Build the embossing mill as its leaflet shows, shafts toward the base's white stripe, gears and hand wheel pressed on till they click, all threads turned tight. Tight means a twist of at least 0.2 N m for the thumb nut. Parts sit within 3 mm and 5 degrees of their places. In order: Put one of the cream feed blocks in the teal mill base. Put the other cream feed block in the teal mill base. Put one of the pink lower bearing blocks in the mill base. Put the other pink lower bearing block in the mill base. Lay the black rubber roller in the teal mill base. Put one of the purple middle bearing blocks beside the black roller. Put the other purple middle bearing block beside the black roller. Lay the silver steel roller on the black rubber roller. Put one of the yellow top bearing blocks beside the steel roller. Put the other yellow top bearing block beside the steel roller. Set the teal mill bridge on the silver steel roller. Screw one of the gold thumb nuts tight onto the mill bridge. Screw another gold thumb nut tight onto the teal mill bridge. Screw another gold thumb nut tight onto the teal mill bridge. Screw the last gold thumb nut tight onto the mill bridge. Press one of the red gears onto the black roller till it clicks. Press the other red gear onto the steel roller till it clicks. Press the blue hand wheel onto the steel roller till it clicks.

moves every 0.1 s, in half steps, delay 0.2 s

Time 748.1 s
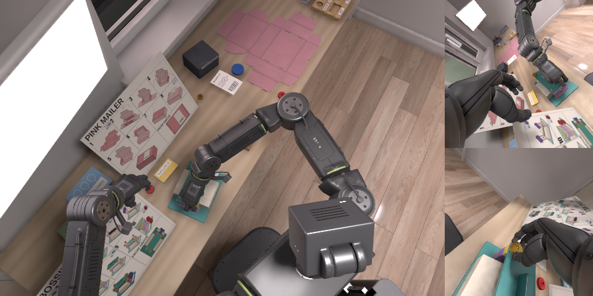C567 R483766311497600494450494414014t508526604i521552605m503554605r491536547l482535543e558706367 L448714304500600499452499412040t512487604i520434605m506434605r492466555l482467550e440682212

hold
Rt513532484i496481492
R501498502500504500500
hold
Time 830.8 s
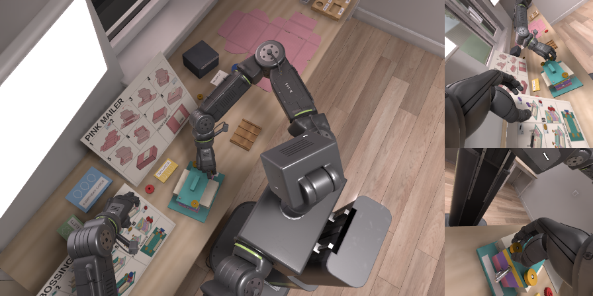C567 R495766341501600494512494401014t508525604i522550605m504554605r492536547l482535542e542702411 L444714291500600500484500401040t512487604i520434605m506434605r492466555l482467550e460688200

R499498498
hold
hold
R499498498501512502500t513531485i494483492
R499498498501522502500
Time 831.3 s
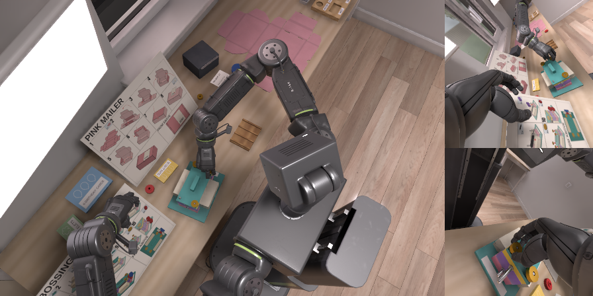C567 R495767341501600493503493400013t508526604i522550605m504554605r492536547l482535542e545701412 L444714291500600500484500401040t512487604i520434605m506434605r492466555l482467550e460688200

R499498498501520502500
hold
hold
hold
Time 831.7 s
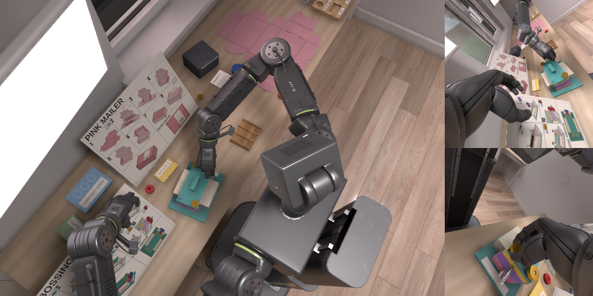C567 R496766341500600494495494400015t510525604i518552606m503554605r492536547l482535542e547701413 L444714291500600500484500401040t512487604i520434605m506434605r492466555l482467550e460688200

hold
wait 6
R497498499500514500500
R497498499500522500500
R497498499500520500500
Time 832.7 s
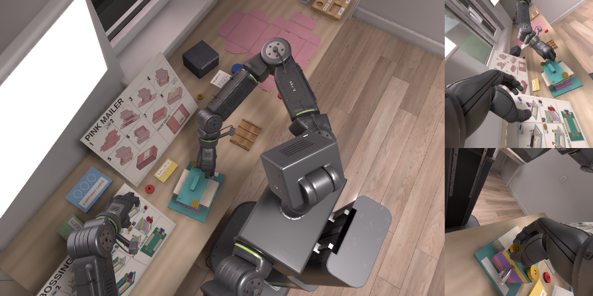C567 R495766341500600494494494400015t511525604i518552606m503554605r492536547l482535542e547701413 L444714291500600500484500401040t512487604i520434605m506434605r492466555l482467550e460688200

R496498500498512501500
hold
hold
hold
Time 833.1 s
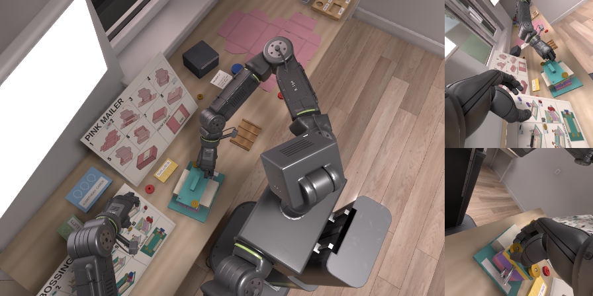C567 R496766341499600493484493401015t511525604i518552606m503554605r492536547l482535542e548700413 L444714291500600500484500401040t512487604i520434605m506434605r492466555l482467550e460688200

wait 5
R500500500500500500500
hold
hold
hold
R502500499500500500500
